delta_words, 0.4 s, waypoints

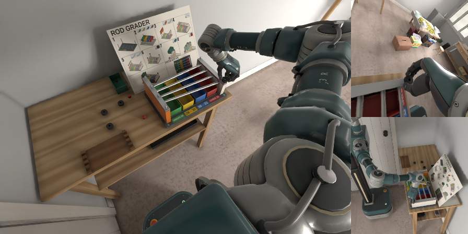R 228 520 527, 0 100 1, 100 0 -8, 20, tips 16 31 124, 23 64 124, 6 67 125, -10 41 57, -22 41 52. Base. Head -32 59. Camera 631, 0 86 52, 100 0 0

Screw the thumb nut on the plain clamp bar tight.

R down 1 away 2 cw 50 close 15t501516495i499494498m500489496r500502499l500500500
